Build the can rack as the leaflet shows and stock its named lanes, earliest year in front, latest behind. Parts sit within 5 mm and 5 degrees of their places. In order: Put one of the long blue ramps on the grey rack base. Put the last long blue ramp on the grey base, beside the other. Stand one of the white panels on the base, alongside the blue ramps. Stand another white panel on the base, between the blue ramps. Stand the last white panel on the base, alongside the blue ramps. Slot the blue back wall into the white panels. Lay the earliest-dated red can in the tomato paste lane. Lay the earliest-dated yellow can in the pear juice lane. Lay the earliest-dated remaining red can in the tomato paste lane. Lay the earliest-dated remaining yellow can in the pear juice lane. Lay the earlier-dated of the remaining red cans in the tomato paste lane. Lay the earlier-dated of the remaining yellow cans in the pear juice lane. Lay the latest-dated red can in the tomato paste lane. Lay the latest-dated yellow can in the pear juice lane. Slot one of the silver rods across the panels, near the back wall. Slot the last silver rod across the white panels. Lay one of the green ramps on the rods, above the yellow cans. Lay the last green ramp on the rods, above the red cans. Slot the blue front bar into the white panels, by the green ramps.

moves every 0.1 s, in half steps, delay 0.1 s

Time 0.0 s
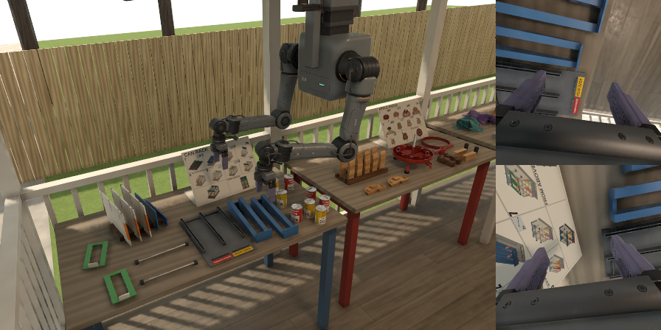C527 R456718680500600500548500412094e537671720 L511715593500600500548500412094e598671616

hold
B500499503
B501498509
B502496518
B503494527
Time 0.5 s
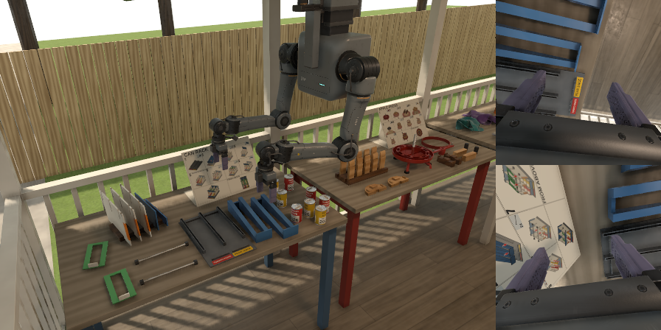C527 R456718678500600500550500413094e536671720 L512715592500600500550500413094e599671616

B503493536
B504491545
B505489552
B506488558
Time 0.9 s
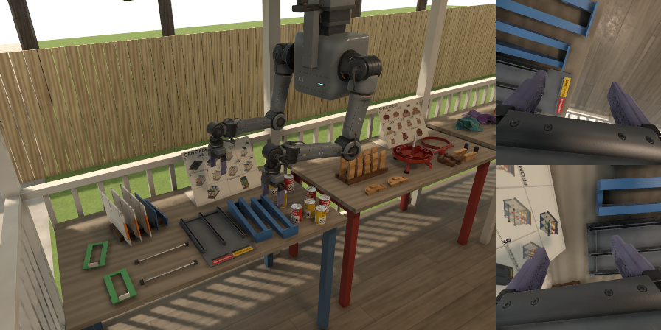C527 R454718664500600500560500420094e529671716 L520715586500600500560500420094e602671620

B507487564
B507485570
B507484574
B508484576
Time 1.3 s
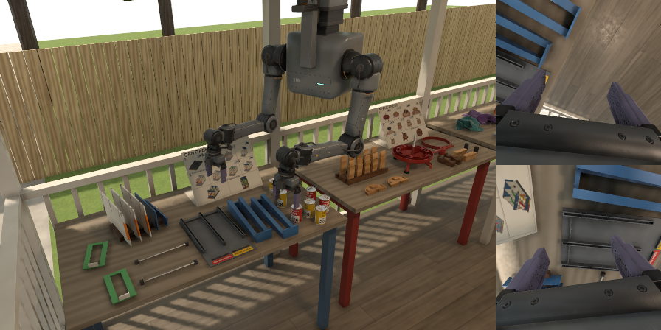C527 R454718640500600500575500434094e517671707 L535715577500600500575500434094e608671627

B508484578
B508484580
B508484580
B508484578
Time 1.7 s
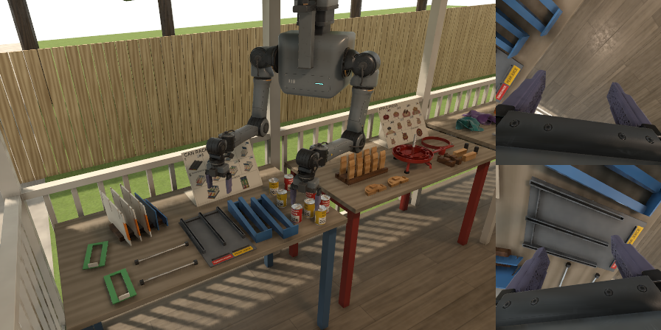C527 R460718612500600500589500454094e506671693 L554715571500600500589500454094e613671637

B508484575
B508485572
B507486568
B506487563
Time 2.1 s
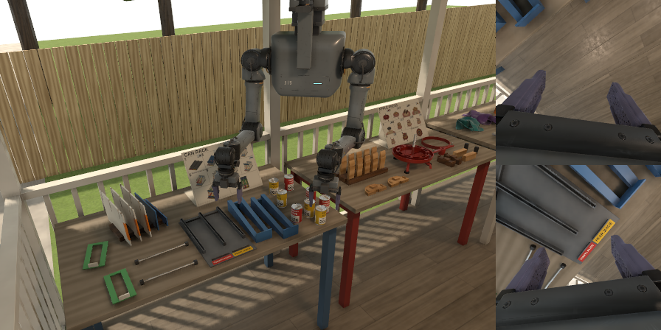C527 R472718588500600500597500476094e498671677 L573715570500600500597500476094e615671648

B506488557
B505490550
B504491542
B503493534
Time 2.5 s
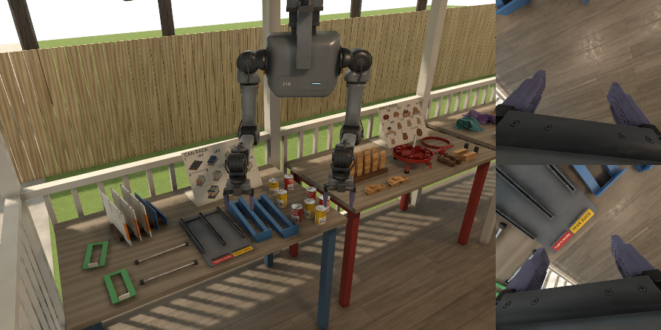C527 R484718573500600500600500492094e495671664 L587715571500600500600500492094e616671656

B502495526
B502497516
B501498507
hold
